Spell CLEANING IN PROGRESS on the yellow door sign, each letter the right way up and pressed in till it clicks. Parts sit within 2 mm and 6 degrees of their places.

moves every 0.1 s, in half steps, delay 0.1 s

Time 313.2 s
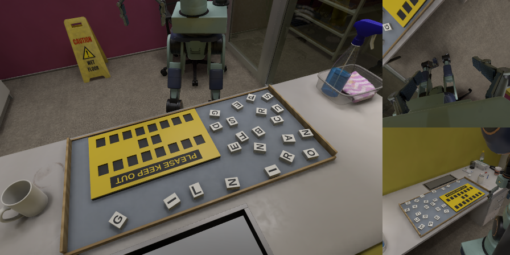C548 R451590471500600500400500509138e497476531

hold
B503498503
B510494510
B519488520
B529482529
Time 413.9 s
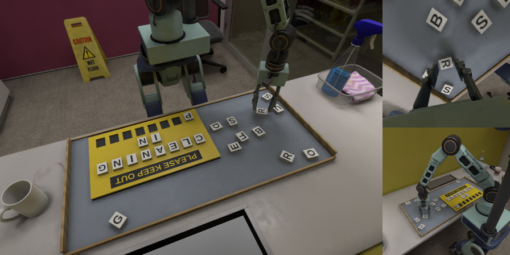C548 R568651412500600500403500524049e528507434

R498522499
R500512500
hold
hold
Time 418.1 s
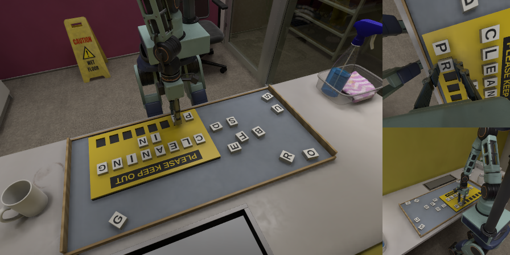C548 R480651401499600500534500406041e462496417

R500522500
R500524500
R499528502
hold
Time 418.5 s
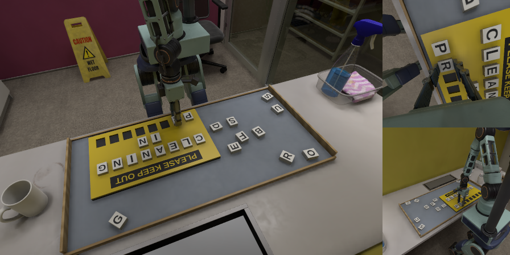C548 R480652400499600499534499406041e466497415

R500516500
R500502500
R500500500
R499498502
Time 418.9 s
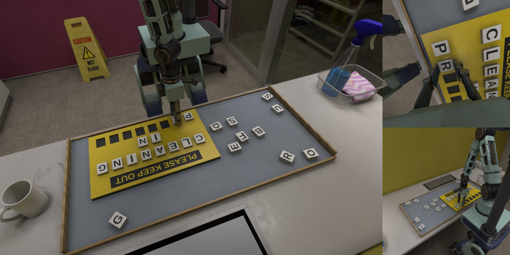C548 R480652400499600499534499406041e465497416

hold
hold
R500500500500500500500
hold
hold
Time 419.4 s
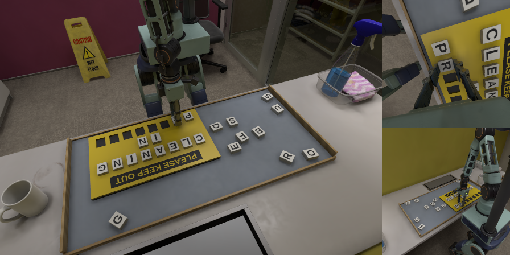C548 R480652400499600499534499406041e466497416

hold
hold
hold
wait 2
R500500500500500500510
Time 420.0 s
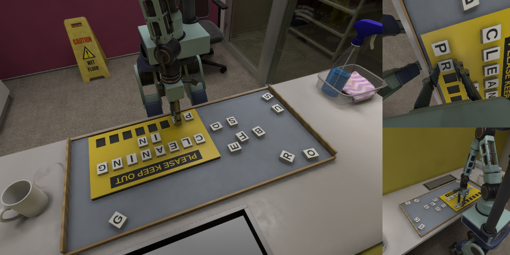C548 R480652400499600499534499406041e466497416

R500500500500500500508
hold
hold
R500496500
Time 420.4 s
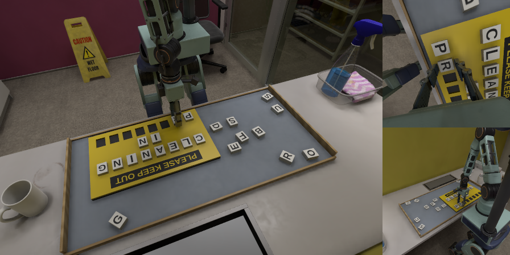C548 R480652400499600499534499406049e466497416

R500482500502500501500
R504466499
R519460494502508501500
R539462486502516501500
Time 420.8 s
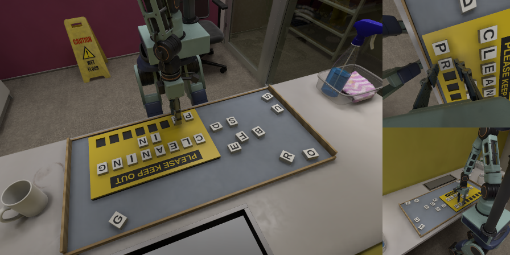C548 R480648400499600499534500406049e461495419

R566474475501526498500
R590484466501536498500
R607492462500542500500
R617494459500546500500
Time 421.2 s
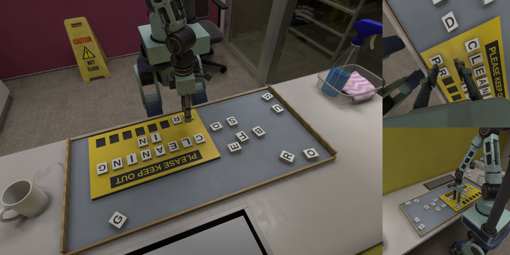C548 R497642395499600500511501401049e468494419

R619498457500548500500
R617500457498548499500
R617500457499548497500
R617500459499548497500
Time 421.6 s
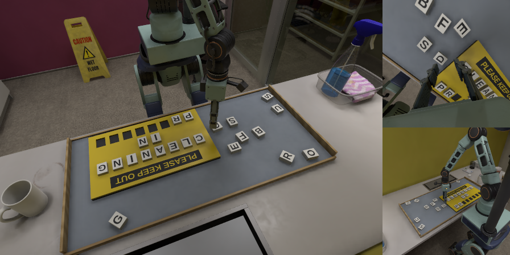C548 R520641386498600500479500402049e481498414

R617500457498548499500e567538477
R619500457498546499500
R615502458498546499500
R615502456499548497500
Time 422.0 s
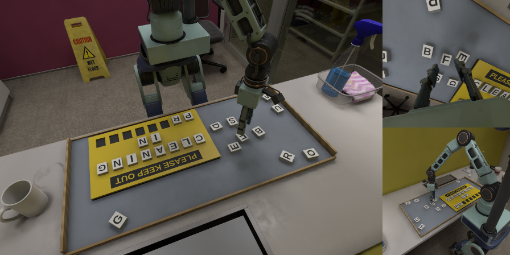C548 R546641377499600501445500416049e496507409

R620502455499548497500
R617502457498548499500
R617502457498548499500
R615504456498546499500
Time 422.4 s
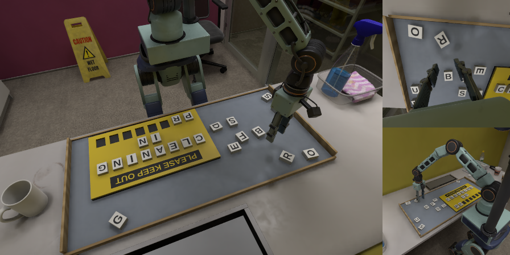C548 R572641369499600501419500441049e513520407

R604508458496542499500
R587514465497536497500
R562526475497526497500
R536534483498514499500
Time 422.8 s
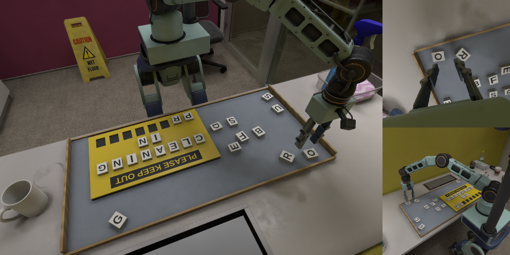C548 R595643361499600501405499470049e530541408

R517528489498506499500
R504518495
R499508497
hold
